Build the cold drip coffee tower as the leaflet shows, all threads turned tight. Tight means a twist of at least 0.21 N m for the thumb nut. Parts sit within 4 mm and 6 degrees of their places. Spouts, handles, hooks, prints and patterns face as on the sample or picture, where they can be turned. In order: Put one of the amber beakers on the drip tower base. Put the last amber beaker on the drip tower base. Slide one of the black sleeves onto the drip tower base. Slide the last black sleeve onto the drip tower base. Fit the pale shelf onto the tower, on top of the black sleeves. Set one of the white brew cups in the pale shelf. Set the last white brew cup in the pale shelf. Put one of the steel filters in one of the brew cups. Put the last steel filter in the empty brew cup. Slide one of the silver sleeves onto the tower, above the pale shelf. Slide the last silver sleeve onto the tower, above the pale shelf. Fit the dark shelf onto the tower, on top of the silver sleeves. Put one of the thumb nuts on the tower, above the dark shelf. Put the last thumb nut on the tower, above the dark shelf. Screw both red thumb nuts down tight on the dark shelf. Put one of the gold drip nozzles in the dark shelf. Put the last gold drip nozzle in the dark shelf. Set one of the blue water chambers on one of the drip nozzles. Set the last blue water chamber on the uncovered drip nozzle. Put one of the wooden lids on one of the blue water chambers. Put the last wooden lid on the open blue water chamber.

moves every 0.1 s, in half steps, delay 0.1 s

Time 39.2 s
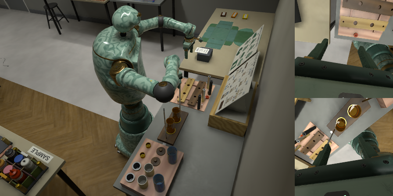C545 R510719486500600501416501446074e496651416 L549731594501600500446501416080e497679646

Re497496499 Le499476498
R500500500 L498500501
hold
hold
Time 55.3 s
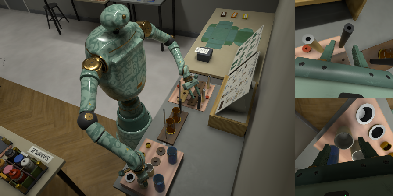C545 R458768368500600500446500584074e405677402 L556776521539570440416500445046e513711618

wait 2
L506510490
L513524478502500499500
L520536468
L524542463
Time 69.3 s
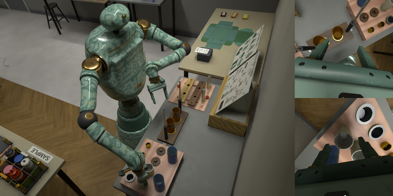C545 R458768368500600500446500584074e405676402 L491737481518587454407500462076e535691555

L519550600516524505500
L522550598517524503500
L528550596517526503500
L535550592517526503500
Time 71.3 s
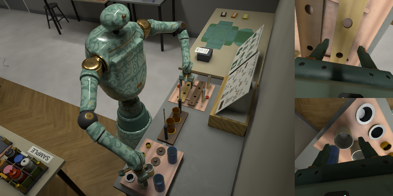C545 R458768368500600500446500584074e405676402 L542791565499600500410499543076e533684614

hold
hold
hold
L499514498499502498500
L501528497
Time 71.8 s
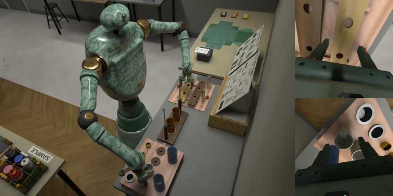C545 R458768368500600500446500584074e405676402 L542792565500600500410500543076e533685613

L502530499499500498500
L500524500499500498500
L498514501
hold
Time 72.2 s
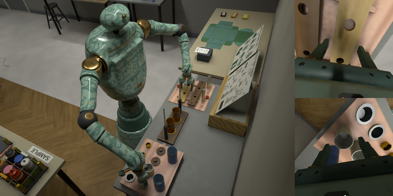C545 R458768368500600500446500584074e405676402 L543797564501600500410501543076e533688611

L500498500
L500498500500500500460
L500498500500500500460
L500500500500500500460
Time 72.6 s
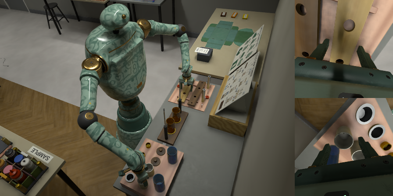C545 R458768368500600500446500584074e405676402 L542798564501600500410501543057e533688611

L500500500500500500490
L500500500500500500490
L500500500500500500490
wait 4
R500514500 L498484501
R500530500 L496464500e504474512
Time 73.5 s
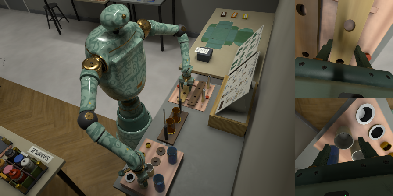C545 R458769368500600500446500584074e406677402 L542797564501600500410501544057e533688612

R501544502 L485438487
R500550500498500501500 L473416473
R498542501 L463412458
R498524501500500500474 L455414451
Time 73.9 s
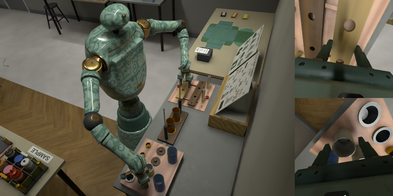C545 R458779368500600500446500584074e410683404 L537780559501600499410501544057e533680615

R500510500 L451418446
L449420443
L446422442501502502500
L448422441
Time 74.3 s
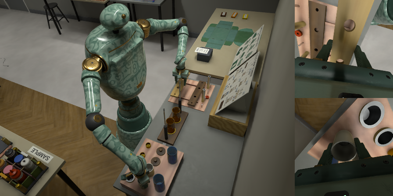C545 R458781368500600500446500584053e411684404 L528765548501600500410501544057e535677613

R498500501500500500494 L450422440e528476444
L452422439e529470434
L457422437e527464424
L463422431
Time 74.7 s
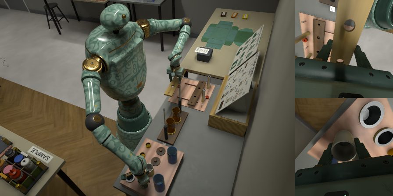C545 R458781368500600500446500584053e411684404 L516746533501600500410501544057e543670597

L469422428500502500500
R500500500 L475422428
L483422426
L488424423
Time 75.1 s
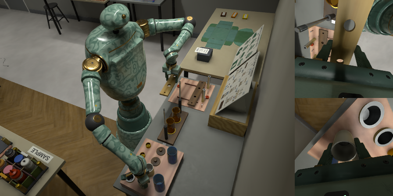C545 R458781368500600500446500584053e411684404 L510728518501600500411501545057e545658578

L494424420
L497426419500502500500
L497426419
L498428420
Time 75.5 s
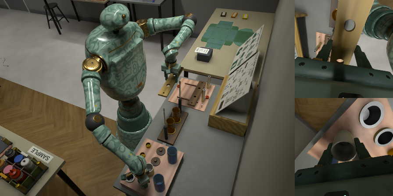C545 R458781368500600500446500584053e411684404 L509712500501600501411500546057e542646562

L498436420
L499450422
L498478434
L498508447
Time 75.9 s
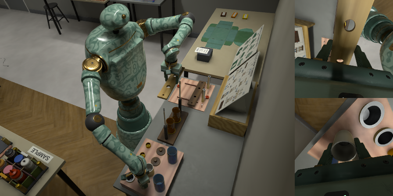C545 R458781368500600500446500584053e411684404 L509702485501600501411500546057e538641552

L498542465
L500566478
L500562491
L500546500
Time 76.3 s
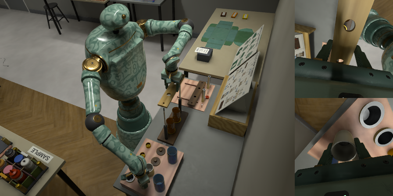C545 R458781368500600500446500584053e411684404 L508711477501600501411500546057e535646544

L499524503
L499508503
hold
hold
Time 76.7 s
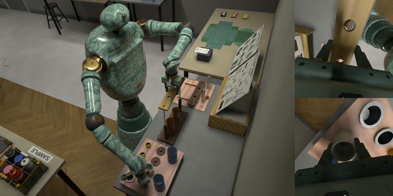C545 R458781368500600500446500584053e411684404 L508716477501600500411501546057e536650543

L500498500500502500500
L500500500
L497502499
L498506501499500498500
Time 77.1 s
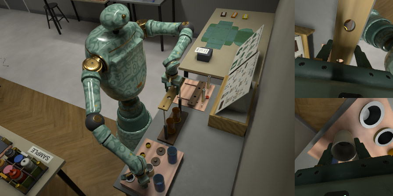C545 R458781368500600500446500584053e411684404 L509716477501600500412501547057e536651543

L498508501
L500510500
L500510500
L499510503
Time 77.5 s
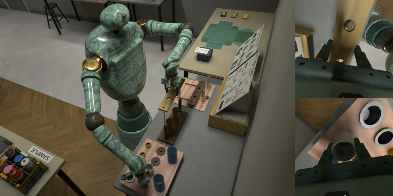C545 R458781368500600500446500584053e411684404 L508719477501600500412501547057e536652543

L499508503
L500504500
hold
hold
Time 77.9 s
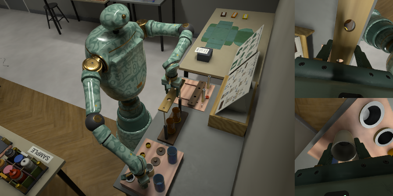C545 R458781368500600500446500584053e411684404 L508720477501600500412501547057e536653543

hold
L498512501
L498528501
L498550501
L498566501
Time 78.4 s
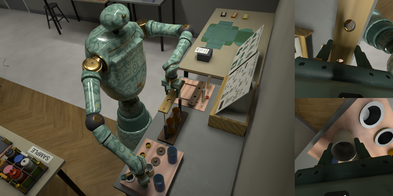C545 R458781368500600500446500584053e411684404 L508723477501600500412501547057e536655542

L498574501
L501576502
L501578502
L498578501
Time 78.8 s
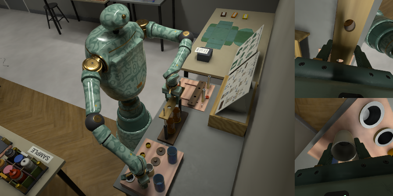C545 R458781368500600500446500584053e411684404 L508739477501600500412501547057e535666541

L498576501
L498570501
L498554501
L498534501
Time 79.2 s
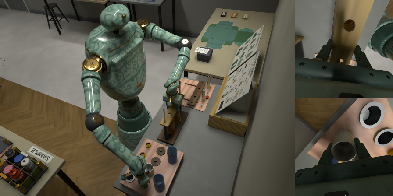C545 R458781368500600500446500584053e411684404 L508757477501600500411501546057e533678540

L498516501
hold
L499500503
hold
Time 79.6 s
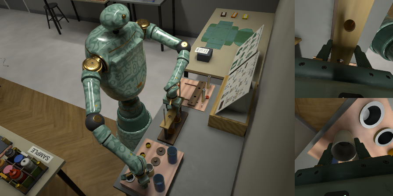C545 R458781368500600500446500584053e411684404 L508762477501600500411501546057e532681540

R500496500 L499500503501500502517
R500482500
R500460500 L500496500
R501430502 L500482500
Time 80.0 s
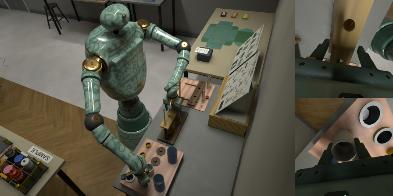C545 R458776368500600500446500584053e409681403 L508762477501600500411500546074e532681540

R505406506 L498464501499498498500
R517398512 L498436501496492502500
R530402521 L500412500493484504472
R544416529 L506404504493480504500
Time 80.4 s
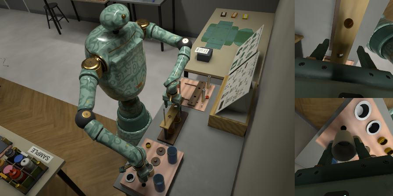C545 R462756370500600500446500584053e403670401 L508748477500600497409501541073e535673542

R553434534 L513410504493480504500
R567452540 L522424509493478504500
R578464548 L532442515491476504500
R588472554 L545462522490474503500
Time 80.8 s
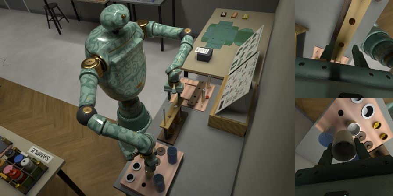C545 R474745378500600500446500584053e408666400 L512733478499600492404501527046e539664547

R592478559 L558480527490474503500
R589482563 L570498532487472502500
R586482564 L574514537487470500500
R576480571 L577524538487468500500
